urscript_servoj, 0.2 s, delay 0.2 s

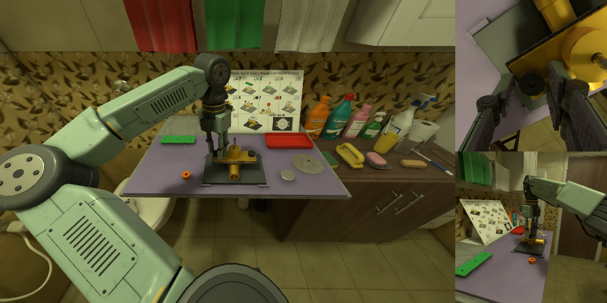R joints -69 108 67 109 64 105 -18, 635 73 105, 0 0 -100, -48 -88 0, 34. Torso joints 604. Base. Camera 241 6 438, 76 6 -65, 7 -100 0
servoj([-1.2023, 1.8901, 1.1612, 1.8987, 1.1232, 1.8322, -0.3212])
rq_move(183)
set_torso([0.604])
set_base([0.000, 0.000, 0.0000])

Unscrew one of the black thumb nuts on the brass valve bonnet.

servoj([-1.1987, 1.8803, 1.1566, 1.9013, 1.1299, 1.8381, 0.6064])
set_torso([0.605])
set_base([0.000, 0.000, 0.0001])
